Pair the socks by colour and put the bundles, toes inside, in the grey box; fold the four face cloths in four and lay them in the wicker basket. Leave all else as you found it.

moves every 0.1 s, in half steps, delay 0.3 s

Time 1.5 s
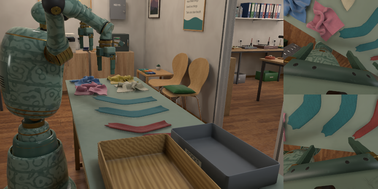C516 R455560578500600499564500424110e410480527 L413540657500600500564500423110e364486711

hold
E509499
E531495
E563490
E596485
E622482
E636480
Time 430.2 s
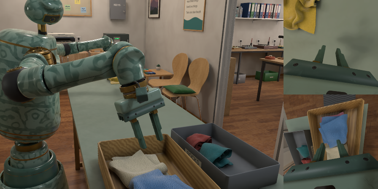C516 R506571403528595490416519450039e421538418 L446586704511599511532507405035e369544686

R497500520492468513500
R498502521492470513500
R498502521489470513500
R497502520489470513500
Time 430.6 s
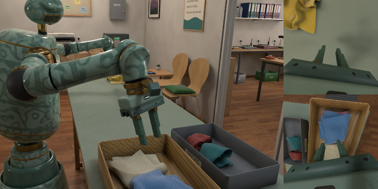C516 R506572407522597490429508430039e424537419 L446586704511599511532507405035e369544686

R497502520491470511500
R497502520491470511500
R497502520491470511500
R497502520491470511500
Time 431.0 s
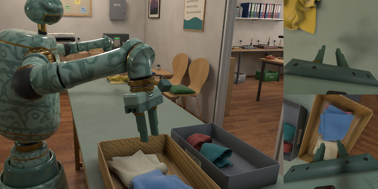C516 R506572412515598487447497415039e427536419 L446586704511599511532507405035e369544686

R497502520487472509500
R497502517485472506500
R497504517484472505500
R496506518481472504500
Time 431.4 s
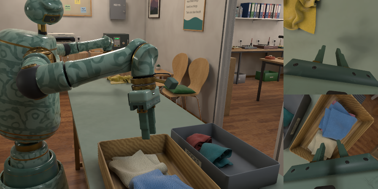C516 R505573416510598482469486406039e429536420 L446586704511599511532507405035e369544686

R496510518480472503500
R497512517480472503500
R499512518481474501500
R499512518481474501500
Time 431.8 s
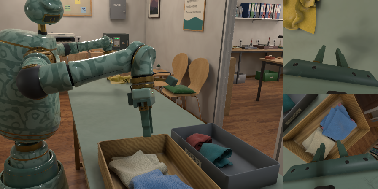C516 R505574420513595470490471405039e428536420 L446586704511599511532507405035e369544686

R497514517481472501500
R497516517480472500500
R499518516478474501500e495508496
R499518516480474503500e497510500 Le502504499
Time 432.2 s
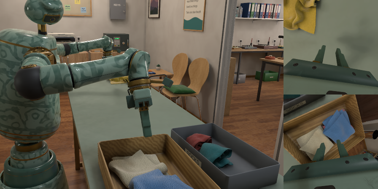C516 R505577424519590460510458410039e427537419 L446586704511599511532507405035e369544686

R499518516481472501500
R497518517481472501500
R496522515480472503500
R499520516481474501500
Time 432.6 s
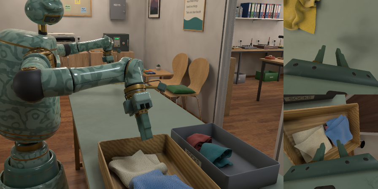C516 R505581427527583451529444422039e426538419 L446586704511599511532507405035e369545686

R499512508490484500500
R498502501
R500498500500500500500
hold
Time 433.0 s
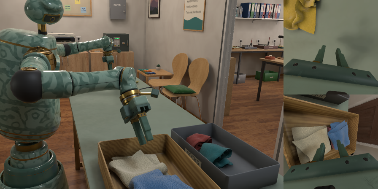C516 R505585430535577446542436436039e425538419 L446586704511599511532507405035e369545686

R500502497501500502500
R506512478509496506500
R512524459517492513500
R514528455521490515500
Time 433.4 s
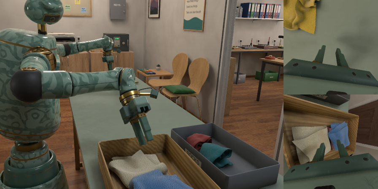C516 R505585430535577447543436436039e425538419 L446586704511599511532507405035e369545686

R513528461521490515497
R512524469519490513500
R508524477519490513500
R505522484514492509500
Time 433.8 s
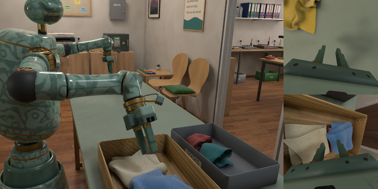C516 R508591421529587460553451431037e423538418 L446586704511599511532507405035e369545686

R503520490509496506500
R501520494505500504500
R499520496504500502500
R499518496504500502500
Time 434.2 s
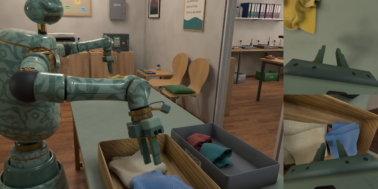C516 R509597417523593472560464429036e425538419 L446586704511599511532507405035e369545686

R500518497504500502500
R502516499502500503500
R500514500502500503500
R499508498
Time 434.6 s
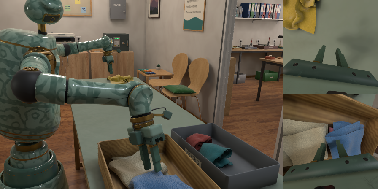C516 R509601417521594475561467428036e426538419 L446586704511599511532507405035e369545686

R499502498
hold
hold
R500498500500500500494
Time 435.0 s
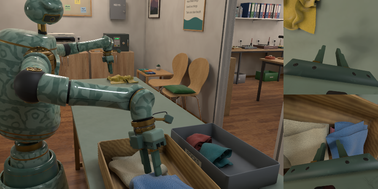C516 R509603416520595476562469428036e427538419 L446586704511599511532507405035e369545686

hold
hold
hold
R497500500500500500494
hold
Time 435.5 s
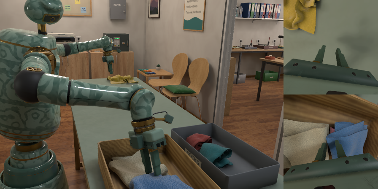C516 R509603417520595476562469428030e427538419 L446586704511599511532507405035e369545686

R499498498500500500494
hold
R500498500500500500493
hold
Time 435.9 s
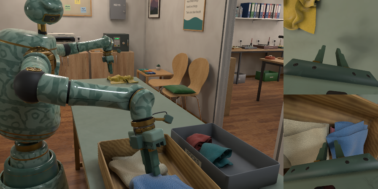C516 R509603416520595476562469428018e427538419 L446586704511599511532507405035e369545686

hold
hold
R500498500502500499497
R500498500502500499497
R497498500500500500500
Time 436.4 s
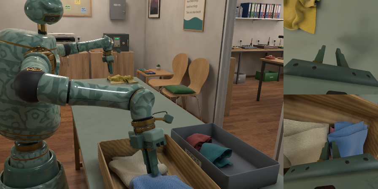C516 R509603416520595476562469428011e427538419 L446586704511599511532507405035e369545686

hold
R500500500500500500495
R500500500
hold
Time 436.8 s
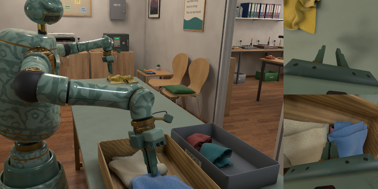C516 R509603416520595476562469428006e427538419 L446586704511599511532507405035e369545686

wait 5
R502490499497502500500
R504482499496502498500
R506480501496502495500
R506482501495504496500
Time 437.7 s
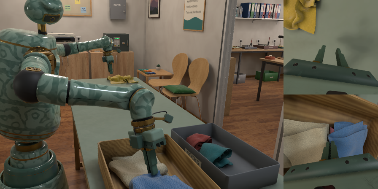C516 R509603416520595476561469427003e427538419 L446586704511599511532507405035e369545686

R506482498495504496500
R507482500495502496500
R503488500
R500496500499500498500
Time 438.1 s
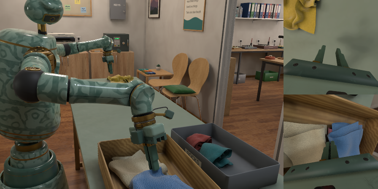C516 R510599417522594473559465427003e427538419 L446586704511599511532507406035e369545686

hold
hold
R505488494500506500500
R512476489500510500500
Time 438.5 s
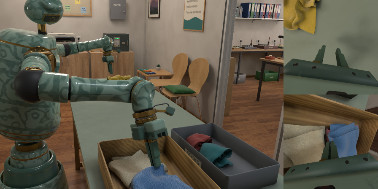C516 R511597416523593471558463427003e427538419 L446586704511599511532507405035e369545686

R515474489500510500500
R513480491499510498500
R512486493499512498500
R514490495500512500500
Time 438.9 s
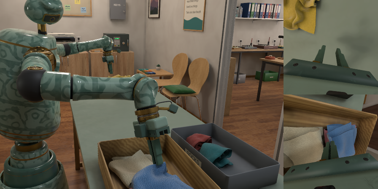C516 R513593415521593470554463424003e430538420 L446586704511599511532507405035e369545686

R515496497499512498500
R513502498497510500500
R513508498497510500500
R514512499498512497500
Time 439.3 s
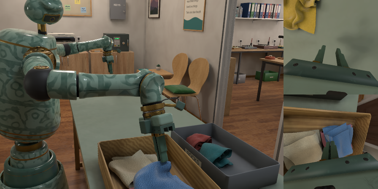C516 R516591414519593468547462420003e434537422 L446586704511599511532507405035e369545686

R514518502498512497500
R512522503496510498500
R508516501
hold
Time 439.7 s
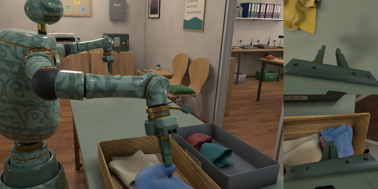C516 R520594413517592464540460417003e438538424 L446586704511599511532507405035e369545686

hold
hold
R501508502512502506500
R502516503524504510500
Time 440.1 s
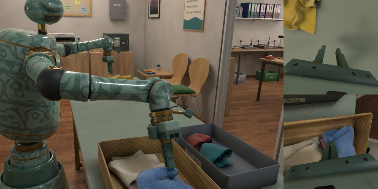C516 R521596414517591463538459417003e440538425 L446586704511599511532507405035e369545686

R501520502528506512500
R500518500525506511500
R500518500523504508500
R501520502522504506500
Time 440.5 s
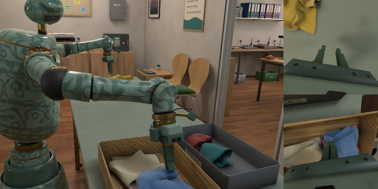C516 R521599414510597476538474411003e443538427 L446586704511599511532507405035e369545686

R502520499520504507500
R500520500518504507500
R500512500
R500506500504500502500
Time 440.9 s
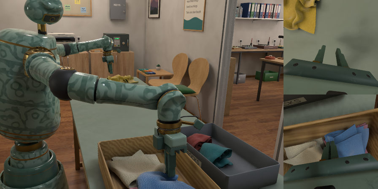C516 R521603414503600492536492407003e448540430 L446586704511599511532507405035e369545686

hold
hold
R499506496500500500510
R501506494
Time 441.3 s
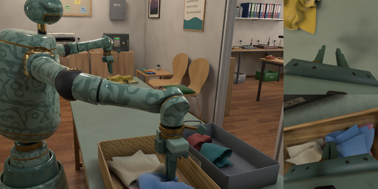C516 R521604414501600497535497406003e450540432 L445586704511599511532507405035e369545686

R501504492
R501502492500500500507
R501502492
R501502492497500500507
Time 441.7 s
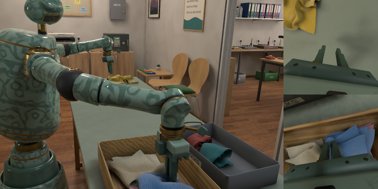C516 R522605414501600497535497406013e451540432 L446586704511599511532507405035e369545686

R500502490
R500500490500500500507
R503500490
R503502490500500500507
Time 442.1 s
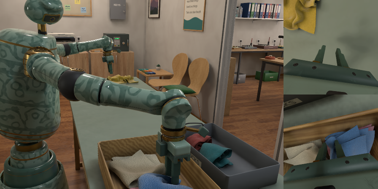C516 R522605412501600497535496406027e452541433 L446586704511599511532507405035e369545686

R501502492
R502500493498500501506
R502500493
R502500493499500498507
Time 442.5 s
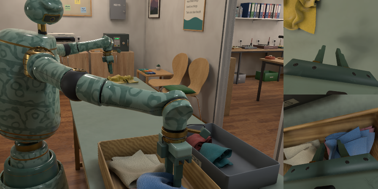C516 R523605410501600497535497406041e453541434 L446586704511599511532507405035e369545686

R501500492
R501500492500500500507
R502500493
R501500494
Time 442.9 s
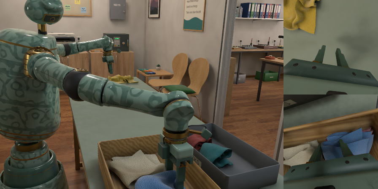C516 R523605409501600497535496406053e455541435 L446586704511599511532507405035e369545686

R499500496
hold
hold
R499488498
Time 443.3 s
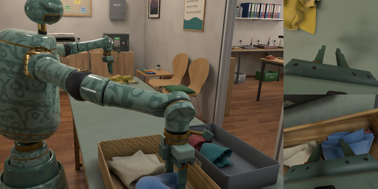C516 R524605408501600497535497406060e456542437 L446586704511599511532507405035e369545686

R498478497
R497470500
R498468501
R500464500e495480496
R500462500500500497497e491480491 Le500498500
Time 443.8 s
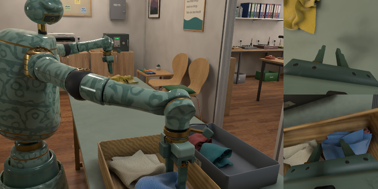C516 R523602407501600497535497406060e455540436 L446586704511599511532507405035e369545686

R501458502500500493500
R501454504499502488500
R504450509499502488500
R509444513499500488500
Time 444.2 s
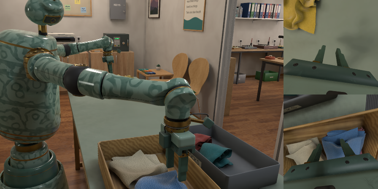C516 R524594408503600497535496406057e453536434 L446586704511599511532507406035e369544686

R512442513499500488500
R509444513499500488497
R506464508500500493500
hold
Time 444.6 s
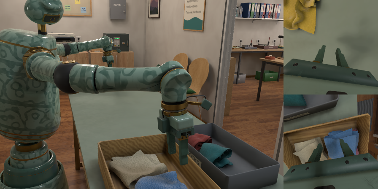C516 R525582410512599495534492406057e448534430 L446586704511599511532507405035e369545686

hold
hold
hold
hold
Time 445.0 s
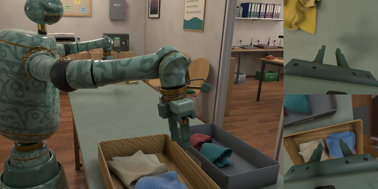C516 R527576411516599495533490406054e448533430 L446586704511599511532507405035e369545686

E507500
E526502
E554505
E586509
E615512
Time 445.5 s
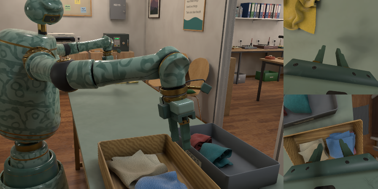C516 R527576411516599495533490406054e448533430 L446586704511599511532507405035e369545686

E637514
E650515
E653515
E646515
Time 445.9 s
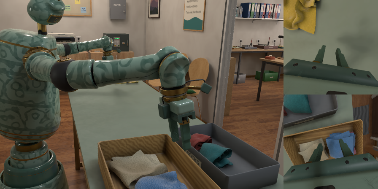C516 R527576411516599495533490406054e448533430 L446586704511599511532507405035e369545686

E630513
E605511
E573507
hold
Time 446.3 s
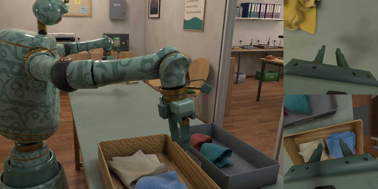C516 R527576411516599495533490406054e448533430 L446586704511599511532507405035e369545686

hold
hold
hold
hold
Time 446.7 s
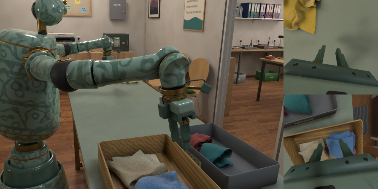C516 R527576411516599495533490406054e448533430 L446586704511599511532507405035e369545686

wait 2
R492494520500494500500 L502500510504512504500
R486488539501488501500 L505500521509526508500
R483486544501484501500 L507500525509530511500
R482488546501484501500 L507502525509532511500
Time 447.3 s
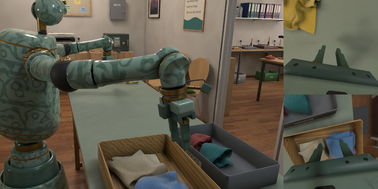C516 R526576412516599495534490406054e447533429 L446586705511599511531507405035e370545686

R482490546502486504500 L507502525510532510500
R482490546502486504497 L505504524510530510503
R483490547503484503500 L505504524509530511500
R485492546503484503500 L505504524509530511500
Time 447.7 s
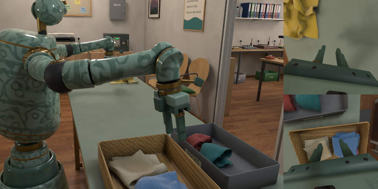C516 R523574422516599497544491411054e443534427 L447587710506599516507515401035e375546685

R483494544502486504500 L507504525510530510500
R482494546502486504500 L507506525510532510500
R482496546501486501500 L505508524510532510500
R482496546501484501500 L505508524510530510500
